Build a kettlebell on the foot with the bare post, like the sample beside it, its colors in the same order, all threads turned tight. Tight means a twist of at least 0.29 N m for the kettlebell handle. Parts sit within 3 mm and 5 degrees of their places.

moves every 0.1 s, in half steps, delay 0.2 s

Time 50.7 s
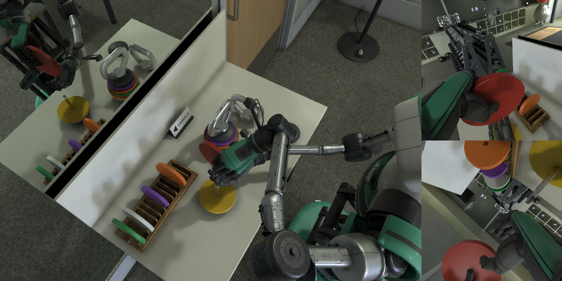C561 R496745363449422464435562456050t515514624i521579625m504580625r487579622l472582609e622775395 L496722361458587525572516568002t517459623i516443624m503442625r488443621l472445609e527678282

R502494500500496500500t500506500i500494500m500494500r500494500l500495500 L504494499
R502490500500490500500t500512500i500489500m500489500r500489500l500489500 L506500499t498471485i504521490r500503499
R500486500502484498500t500512500i500488500m500488500r500488500l500489500 L506508499
R500484500502480498500t500510500i500488500m500488500r500487500l500489500 L506512499e498502502
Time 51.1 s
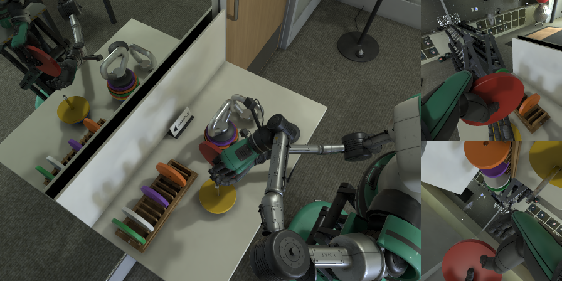C561 R496744364450422463436562454039t515520624i521573625m504574626r487573622l472576609e621775396 L496723361457587525572516568002t517459623i516443624m503442625r487443621l472445609e527678282

R500486500502482498500t500509500i500490500r500494500l500490500 L504508499e500500502
R502488500502488500500t500501500i500499499m500499499r500495500l501494500 L504504497e500500502
R502488500502494500500t501504498i499495498m500499498r501497499 Le500502502
Rt502515494i499489496m500496497r501495498
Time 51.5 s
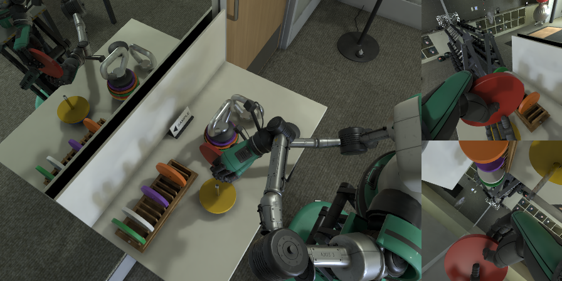C561 R495743363454423456443564448019t515531624i521565626m504564626r487564622l472563609e618772400 L496727361458587526572515568002t517459623i516443624m503442625r487444621l472445609e527679283

Rt503527488i499482494m500492497r501493498
Rt503525489i499482494m500492497r500494498
R507496503506500497500t503525489i499481493m500490497l500498500 L503490495502498498500
R509496506510500490500i500480493r501494498l500497500e507488546 L501490496507498493500t497470484i503522489m502508496l501501500
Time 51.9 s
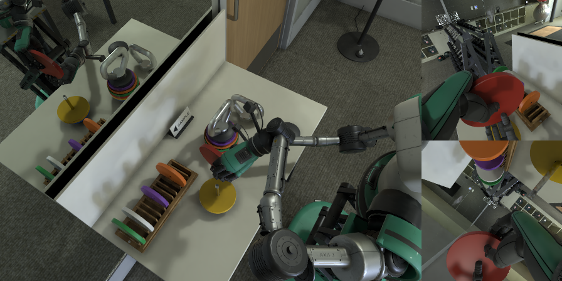C561 R495742363454423455444564448012t516536621i520564625m504563624r487562622l473563609e617771401 L496727361458587526572515568002t517460623i516443625m503442625r487444621l472445609e526679282

R512494508515500485500t503525489m501490497r501494498l500497500e509480568 L501492494510498488500
R512494510519500480500i500479493l500497500 L499494494511498486500i502520490
R514496510522500477500i499480493m501490496 L499496494513498481500i499518492
R514496511526502475500 L497500494514498479500
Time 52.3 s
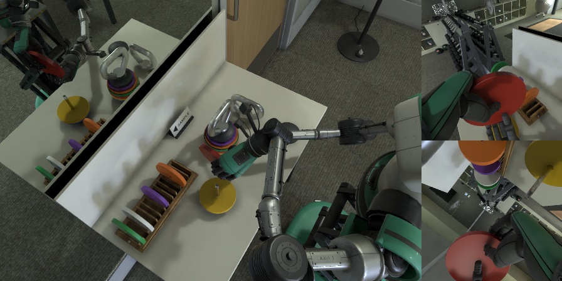C561 R496742364447432449450573454011t516536622i522563625m504562625r488562622l473560609e619768412 L496727361466589531572503569003t520460623i521443625m505442625r487444621l473445609e526681279

R515498513529502472500 L497506493516498477500t494470484i500520491
R517498513531502470500 L496510491516500477500e502514469
R515502513531502470500 L496514491517500474500
R513504516533504469500t500525489i498478492r500494498 L496520489517500472500t494470484i502522489m500507497
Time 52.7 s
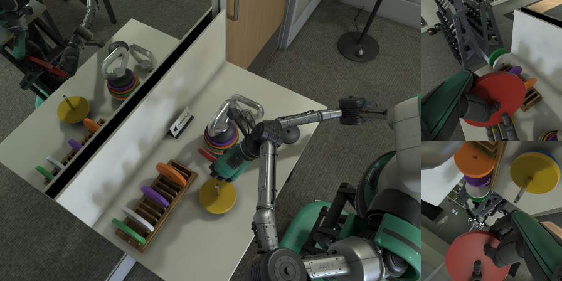C561 R498744366436453439465588469011t517536622i522564626m504562625r488561622l473558609e619756428 L495730361481588543570482569003t519460623i518442625m505443625r487444621l473445609e526685273

R513508514535504469500 L496528489515502473500
R511510514537504469500 L498532488515502473500
R509512515535504469500i499476491r501494498 L498536488515502475500t493469484i502521490r500501500
R509512513535504469500 L498540488514504475500
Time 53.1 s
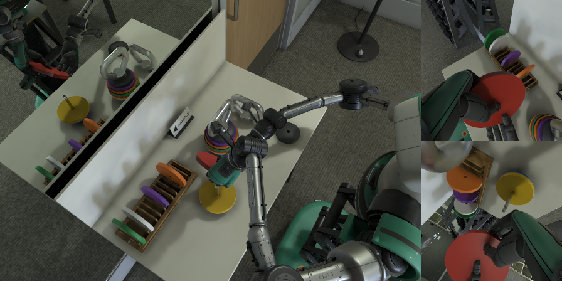C561 R500748368427481434484598489012t517537622i521565626m504562625r487561622l473558609e616745435 L494736360499582557564457563003t519460623i518443625m504443625r487445621l473445609e526691265

R508516511533504471500t499524489i499477491 L498544488512506475500
R506516509534504473500 L500544490510506478500i503522489m500506497
R503514507530504476500e467472488 L502542489509506482500t492469483m500505498r501504499
R503512507528502478500t498523490m500489495e469492477 L502538489505506485500i502521490
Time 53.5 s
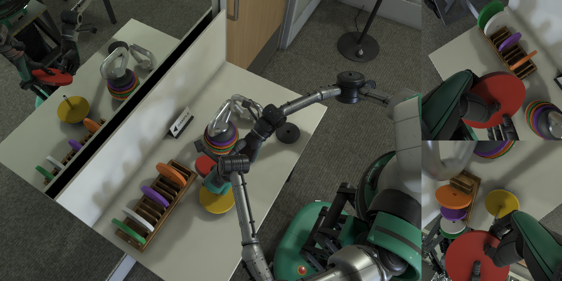C561 R502753369425509435503600509013t518537622i520567626m504562625r487561622l473558609e611738436 L493745360515572568555437554003t519461624i518443625m504443625r487445621l473446609e527698260

R503512506525502481500i500473490r501493497e472504473 L502534491504504487500t490468483i500519491m500504498
R503510504519502484500i500474491e475504476 L503528493500504492500
R503502504514500489500e483498485 L503514493498504498500i498517492
Rt498523490i496476491 Lt488466482i494515494m500503499r500504498l501501500
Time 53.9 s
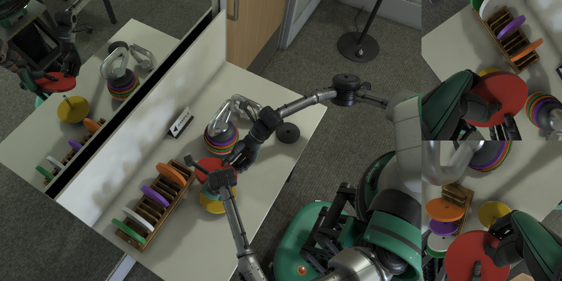C561 R502758370425526439515596522013t517537622i524567627m503563626r487562623l473558609e607739432 L493752359524563574548426547004t522463624i526443625m504444625r488446622l473445609e528702257

R502492502t498522491 L506496497
Lt488466482i496517493m500502499l502501500
L508504498t496474488i498514494r501502499l500501500
R500494502t498521491i501473490 L506506497492504502500t497491497i500505498m500501500r500501500l499500500
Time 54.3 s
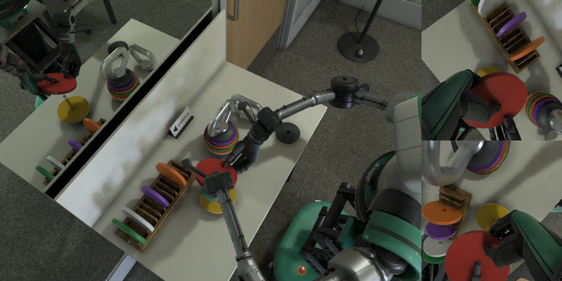C561 R502758370426528439517596524013t516537622i519567626m503563626r487562623l473558609e606739431 L492752359525562574548425546005t520462624i522442625m504444625r487446621l474445609e528702257

R500496502507500497500 L505508495t500501500i500499500m500499500r500499500l499499500
R500500500513500493500e483494487 L500508492496506499500i501498500m500498500r500498500l500498500
R502506498516500489500 L496510491501506496500t498500499i501498500m500497500r500497500l500497500
R503512495518500486500t498523491i496477491m501490495r500494498e475496474 L487516486504506491500t498499499i500499500m500497500r500497500l500497500
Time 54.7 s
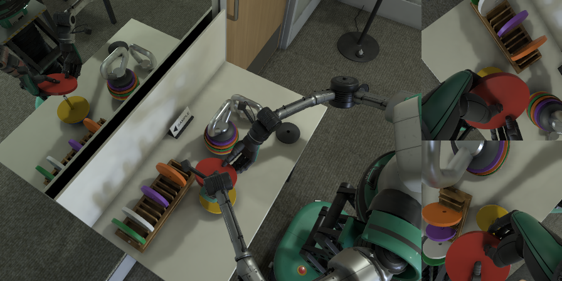C561 R502759371426531440518595527012t516536622i524565626m503562625r488561622l473558609e605739430 L492754359527562574547424546011t523467625i523439625m503443625r488446621l473445609e528703257

R503518495519500484500e474498472 L480522481506504491500t497502499i500498500m500495500r500493500l500493500
R501520494519500484500e474496470 L475528478506504491500t495500499i499499500r500493500l500493500
R501518494519502484500e472492473 L475532478506504491500t495501499i498501499l500494500
R501514494516502487500e477490476 L478530482507504493500t497500500
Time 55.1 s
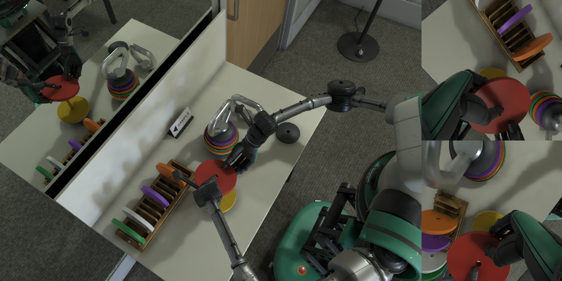C561 R502764371429544445527589536011t516536622i520564626m504561625r487559622l473558609e601739426 L488760355534554577542418540020t519469624i523431626m503438625r488439621l473438609e528706255

R504514497514500489500t497521491i500479492e482494481 L482528483507502493500i498505499m501500500
R504508497511500492500 L490518488505502495500i499506499
R504504499507500495500t497520491 L495512493t499500500i500508499m501501500
R504500499i500480492 L497502496500500500500i500508499m500502500
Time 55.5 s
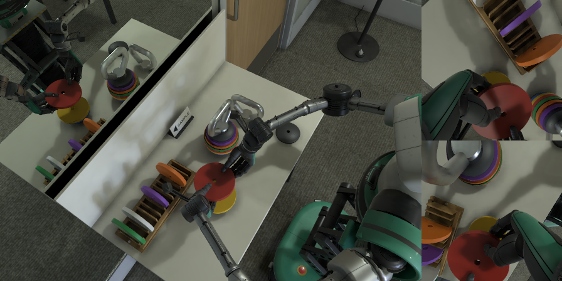C561 R501768371432554450534583544011t516536623i520563626m504561625r487559622l473558609e597738422 L484766352539548579537413534022t516469624i520430626m504435626r488437621l473435609e528709256

Li500509499
hold
R506494499502500500500 Li500509498m500502499
R504494499t497522490i500479492 Li500509498m500502499
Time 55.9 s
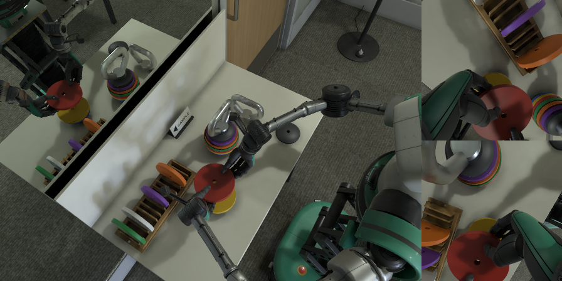C561 R501769371433555451535582545011t516536622i520563625m504561625r487559622l473558609e597738421 L483767352539547579536413534021t515469624i520432626m504436626r488437621l473435609e528709256

L504494497i501510498
R506496499 L506494497m500502499
R510498498 L507496497
R511500496e506514497 L509496494i500509498
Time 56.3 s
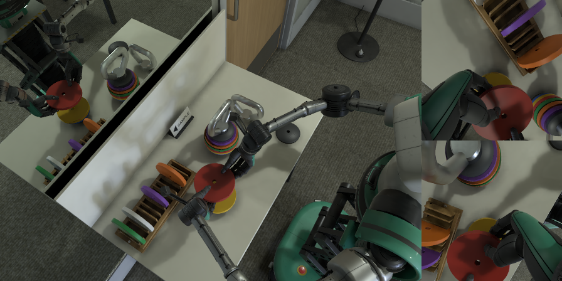C561 R501769370433555451535582545011t515536622i520563625m504561625r487559622l473558609e597738421 L484768352539547579536413534020t515469624i521433626m504437625r488437621l473435609e528709256

R511502496e505518493 L511498494498500502500
R511504496500498500500e505516495 L509500494i499510497
R509504496e506510497 L505502495
R506506499 L504504497
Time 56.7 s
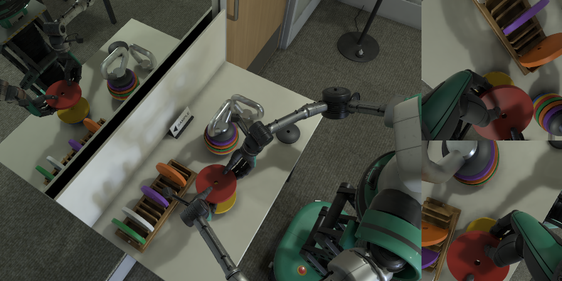C561 R503770370433555451535582545011t515536622i519563625m504561625r487559622l473558609e598741420 L485768351539548579536413534019t515469624i521434626m504437625r488437621l473435609e528709254

R506508499 L502504498
R504508499 L502506498
R504508499 L502506498
R504506501 L502502500i500509498
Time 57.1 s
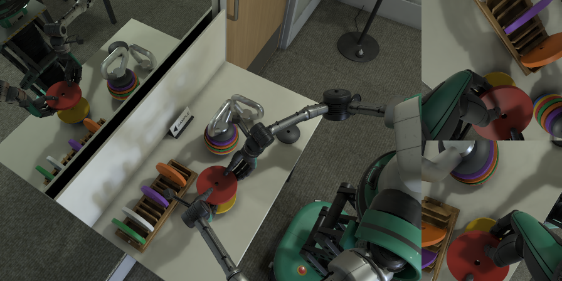C561 R503772369432555450534583545011t515536622i519563625m504561625r487559622l473558609e599743420 L485771351539548579536413534019t515470624i521435625m504437625r488437621l473435609e528710254

R504502501 L502500500
R504498501t497523490m501490495
L502496498m500501499
R504496499
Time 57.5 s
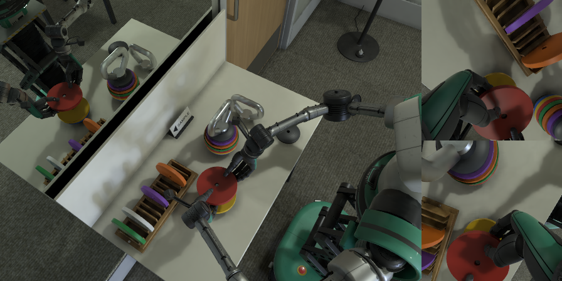C561 R503774369432555451534583545011t515536622i519563625m504561625r487559622l473558609e600744420 L485772351539548579536413534019t515469624i521434625m504437625r488437621l473435609e528710255

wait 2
Rt496522491
hold
R504492499 Lm500501500
hold
Li500510497
hold
